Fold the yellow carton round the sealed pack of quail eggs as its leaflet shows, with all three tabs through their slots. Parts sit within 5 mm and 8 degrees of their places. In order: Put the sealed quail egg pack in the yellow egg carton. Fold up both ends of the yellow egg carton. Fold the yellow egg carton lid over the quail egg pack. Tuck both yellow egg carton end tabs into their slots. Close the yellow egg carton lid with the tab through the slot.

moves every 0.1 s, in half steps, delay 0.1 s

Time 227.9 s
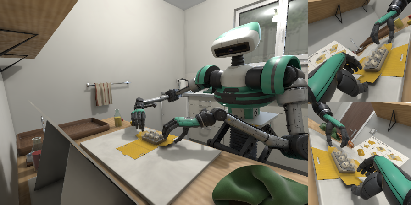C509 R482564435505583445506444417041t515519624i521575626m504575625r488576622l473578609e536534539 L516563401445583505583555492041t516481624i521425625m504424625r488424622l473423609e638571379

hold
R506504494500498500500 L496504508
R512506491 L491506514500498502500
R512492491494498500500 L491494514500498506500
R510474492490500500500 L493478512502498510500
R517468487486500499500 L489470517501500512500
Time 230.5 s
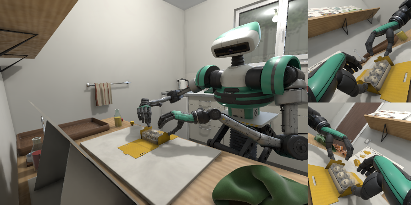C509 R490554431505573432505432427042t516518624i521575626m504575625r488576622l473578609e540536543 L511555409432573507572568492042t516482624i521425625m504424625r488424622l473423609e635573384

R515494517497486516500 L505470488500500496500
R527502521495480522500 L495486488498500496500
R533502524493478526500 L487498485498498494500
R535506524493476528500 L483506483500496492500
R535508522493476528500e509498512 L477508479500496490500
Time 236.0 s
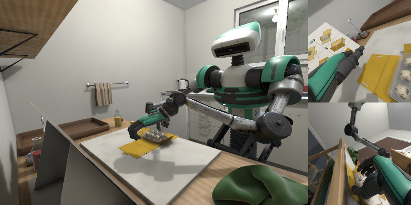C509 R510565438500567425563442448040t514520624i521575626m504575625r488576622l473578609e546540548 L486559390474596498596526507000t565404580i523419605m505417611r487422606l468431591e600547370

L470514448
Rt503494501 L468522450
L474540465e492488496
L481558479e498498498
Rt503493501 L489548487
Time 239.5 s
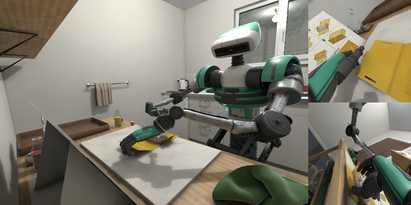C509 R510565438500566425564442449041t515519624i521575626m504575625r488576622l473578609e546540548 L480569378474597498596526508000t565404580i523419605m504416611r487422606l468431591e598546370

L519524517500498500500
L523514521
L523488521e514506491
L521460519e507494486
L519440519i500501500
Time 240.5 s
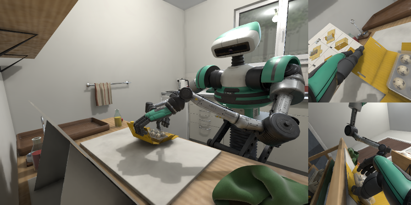C509 R510565438500566425564442449041t515519624i521575626m504575625r488576622l473578609e546540548 L494554391474596498596526509000t565404580i523419605m504416611r487422606l468431591e603548367

L563488565
L559504561
L551512555e516516503
L542528544
Rt503492501 L530538532
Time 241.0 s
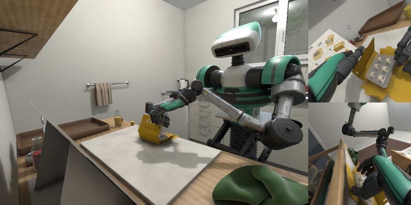C509 R510565438500566425564442449042t515518624i521575626m504575625r488576622l473578609e546540547 L510551407474596498596526509000t565404580i523419605m504416611r487422606l468431591e607552368

L517540519i501501500
R496500502 L508532508
R485478515 L502518502
R468452532e489472511 Li500500501
R452442550500498500500t499501500e486466509
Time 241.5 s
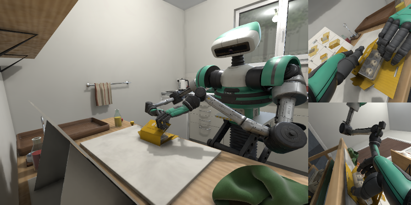C509 R509563440500567425564442449047t517513625i521575626m504575625r488576622l473578609e546540548 L514559412474597498596526509000t565404580i524420605m504416611r487422606l468431591e612556369

R441450559t498506500e486474503 Li499500501
R450468548500500498500t498507500
R465484524500504494500
R474492499503506486500
R475496481505510478500 L500500500
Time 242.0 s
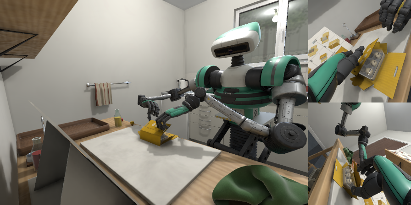C509 R496553451501567425562441448043t515517625i521575626m504575625r488576622l473578609e543534549 L514559412474597498596526509000t565404580i523420605m504416611r487422606l468431591e612557369

R471500471505514472500 Li500500499
R470504468506518468500
R468506466506518466500
R468506466508518468500
R470510464508518468500
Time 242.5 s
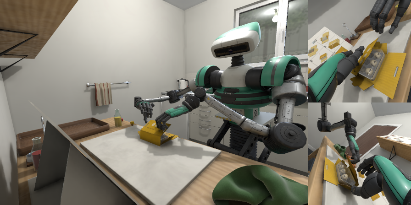C509 R489553444510569428538431439042t515518625i521575626m504575625r488576622l473578609e538537541 L514559412474597498596526509000t565404580i523420605m504416611r487422606l468431591e612557369

R472510467505518470500e487500473
R483506479503512480500
R494500494
Li501500501
hold
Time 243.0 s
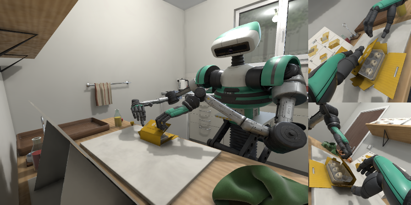C509 R483555437517570430515428432042t515518625i521575626m504575625r488576622l473578609e536538535 L514559412474597498596526509000t565404580i523420604m504416611r487422606l468431591e612556369

R502502500498502502500t500499500i500502500m500502500r500502500l499501500
R504508498488508499500t500496500i500504500m500504500r500504500l499504500
R508516496478514497500m500504500e534548508
R512522493478516497500l500502500e540558502 Li499499500
R517522487484514497500e536548498
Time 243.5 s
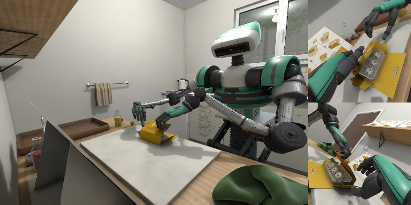C509 R484556437513563424511423438048t515515625i521578626m504578625r488579622l472581609e539542536 L514559412474597498596526509000t565404580i524420605m504416611r487422606l468431591e612556369

R517514483496508500500e520524499
R517512483506502502500 L500498498
R511506489 L502486490i500501500
R502502496502500500500 L503474476
L510472460500502504500
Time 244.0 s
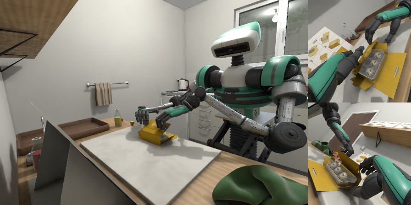C509 R488560433508560421507420440050t515514625i521579626m504579625r488580622l472582609e544548537 L514558411474597498596526509000t565404580i523419605m504416611r487422606l468431591e612556368

R502500500t500500499 L518478451500506508500
L527488439499512514500
L529496437499516520500
Ri500499499 L520500459499512514500
hold
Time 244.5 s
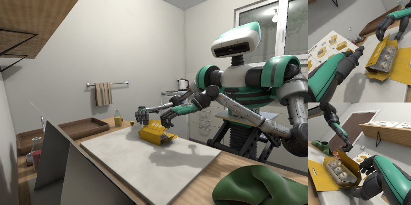C509 R488560433508560421507420440051t515514624i521580626m504579625r488580622l472582609e544548537 L519553398465594500594535501000t565404580i523420605m504416611r487422606l468431591e625555359

hold
hold
hold
Lt504506504i500498504m500499501
Lt512529519i499492514m500496505r500497503l500499501
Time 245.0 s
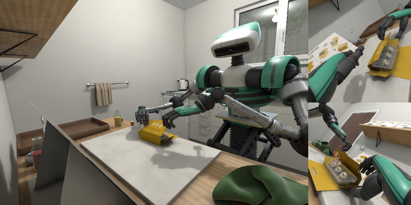C509 R488560433508560421507420440051t515514624i521580625m504579625r488580622l472582609e544548537 L520553396463593500593537499000t565404580i523420605m504416611r487422606l468431591e628555357

Lt501560536i499481518m500490509r500489510l502492509
Ri500499501 Lt468583539i498482513m500483511r501483513l503477513
Lt446577524i499487504m500484508r501480510l503469508
Ri500498500 Lt455549507r501483505l502476500
Ri500498500 Lt473524498i500497500m500496502l502491498
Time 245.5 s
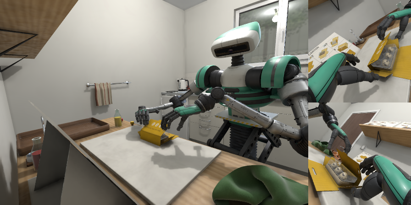C509 R488560433508560421507420440051t515514624i521580626m504579625r488580622l472582609e544548537 L520553396463593500593537499076t544489626i521397625m504398624r487403620l471406605e627555357

hold
Lt494503499
L500498502502504508500t497492501i500509501m500507500r500506500l500502501
L502496506503510520500t498486502i500512501m500512500r500512500l500506503
L502496510503516526500t500486501i500512500m500511500r500512500l500506504
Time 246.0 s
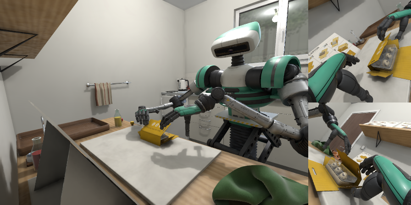C509 R488560433508560421507420440051t515514624i521579626m504579625r488580622l472582609e544548537 L520553396461592501592539498096t515510623i521398625m504396626r488395622l472398603e628555357

L501496512503518530500i500510500m500511500r500512500l500506503
L499496512505516530500t500496500i500504500m500511500r500511500l500506503
L499498512505516530500i500504500m500505500r500505500l500505502
L499500512505516528500t500499498i500503500m500504500r500504500l500505501
L497502514505514526500t500501500i500501500
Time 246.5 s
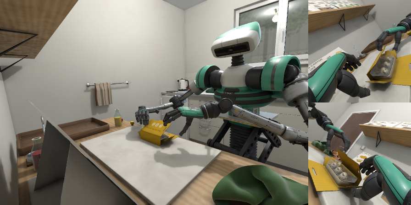C509 R488560433508560421507420440051t515514624i521579626m504579625r488580622l472582609e544548537 L519552400439578512577562487067t515496625i521412626m504413626r488413622l472408608e640557357

Ri500498499 L493506516503510522500t500486500i500509500m500507499l500503500
L489514515503506516500t500497500i500501500m500501500
L487524515504502510500t500499499
L487536515502500506500t500503499
L491532512
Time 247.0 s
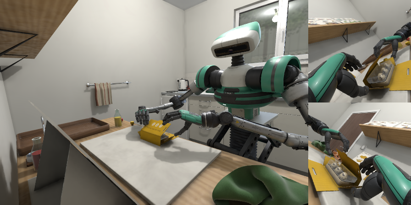C509 R488560433508560421507420440050t515514624i521579625m504579625r488580622l472582609e544548537 L516554404427566519564575483058t515490625i521417626m504416626r488415622l472413609e643560360

Ri500499500 L496518506500500502500
hold
hold
Ri500499501
R500498492508496500500 L496498502
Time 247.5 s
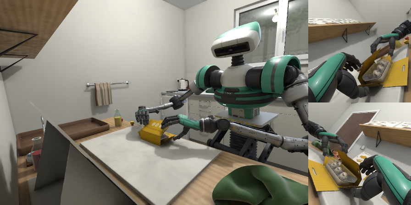C509 R488560433508560421507420440050t515514624i521579625m504579625r488580622l472582609e544548537 L515559406426564519562577483060t515491624i521415626m504416626r488415622l472413609e643563363

R501496480522488503500 L486498503
R501494474532486506500 L480496505
R503492474534488506500 L478494507
R509494476530492505500 L480494509
R511494481524496503500t500501501 L483492511
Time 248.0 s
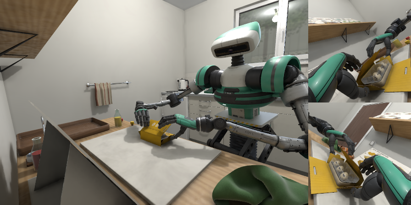C509 R488560429512575435515434426051t515513624i521579626m504579625r488580622l472582609e537542533 L511558407426565519562576483061t515492624i521415626m504416626r488415622l472413609e639563364

R513496485520498503500 L489492511
R513498485516500505500i501499499 L492492510t500498501
R511498489510500502500t500502500 L494492508502500500500
hold
R502500498i500501500
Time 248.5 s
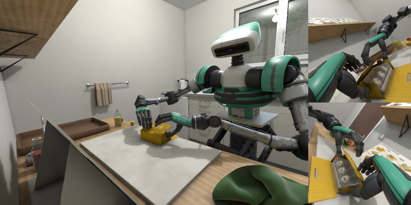C509 R491559425511586449518448416050t515514625i521578625m504579625r488580622l472582609e534537531 L508556409426565520562576484061t515492625i521415626m504416626r488415622l472413609e635564366

R500500498500500502500 L500498500t500497500
hold
Rt500502499
hold
R502500498502500500500i500501501 Lt501498500
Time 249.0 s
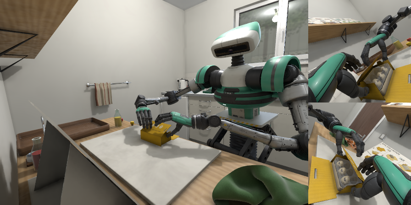C509 R491559425510586450519449416050t515514625i521579625m504579625r488580622l472582609e534537531 L508556409426564520562576484060t514491625i521415626m504416626r488415622l472413609e635564366

R502500496504498500500 L502500498500498500500
R504500496506498500500 L504500498
R504500496506498500500t501500500 L506498498500498500500
R502500496 Lt500500499
Lt500501500
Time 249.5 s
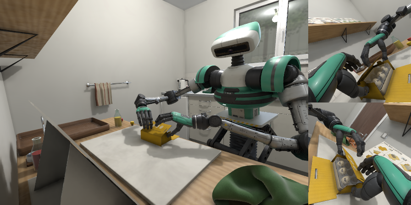C509 R492559424511587453520452415050t515515624i521580626m504579625r488580622l472582609e533536530 L509556409426564519563576484059t515490625i521415626m504416626r488415622l472413609e636565367

Lt500501500
hold
hold
R502500498504500502500t500500501 L502500498
R502500498506500502500i500499499 L504500498
